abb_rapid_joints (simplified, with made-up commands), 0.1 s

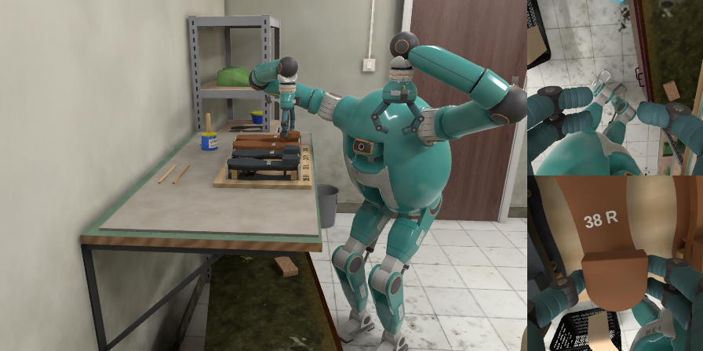R joints 127 82 -63 126 120 -100 -140, 369 -189 121, 1 0 -100, -78 -62 -1, 47, tips 0 -32 145, 12 33 146, -12 32 146. L joints 128 92 -55 116 -54 115 15, 367 273 199, 0 0 -100, 65 -76 0, 35, tips 0 27 130, 12 -26 131, -12 -26 131. Torso joints 372. Base. Camera 1344 944 466, -57 -75 -33, -79 61 -1
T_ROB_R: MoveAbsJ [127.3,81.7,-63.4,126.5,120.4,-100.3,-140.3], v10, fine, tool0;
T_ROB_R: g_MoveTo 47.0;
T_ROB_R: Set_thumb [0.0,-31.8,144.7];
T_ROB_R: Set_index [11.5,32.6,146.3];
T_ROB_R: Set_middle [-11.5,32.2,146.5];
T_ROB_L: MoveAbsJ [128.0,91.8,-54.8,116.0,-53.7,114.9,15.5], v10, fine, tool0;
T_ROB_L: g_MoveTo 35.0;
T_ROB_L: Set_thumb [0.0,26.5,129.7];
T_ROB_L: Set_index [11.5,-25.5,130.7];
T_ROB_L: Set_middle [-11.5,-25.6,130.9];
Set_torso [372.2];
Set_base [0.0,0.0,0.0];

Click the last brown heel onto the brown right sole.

T_ROB_R: MoveAbsJ [126.3,80.3,-62.4,128.6,120.2,-99.2,-145.1], v150, fine, tool0;
T_ROB_R: g_MoveTo 32.2;
T_ROB_R: Set_thumb [0.0,-0.3,132.9];
T_ROB_R: Set_index [11.5,5.8,138.3];
T_ROB_R: Set_middle [-11.5,5.5,138.5];
T_ROB_L: MoveAbsJ [128.1,91.7,-54.8,115.9,-53.7,114.9,15.5], v10, fine, tool0;
T_ROB_L: Set_thumb [0.0,26.1,129.6];
T_ROB_L: Set_index [11.5,-24.8,130.6];
T_ROB_L: Set_middle [-11.5,-25.1,130.8];
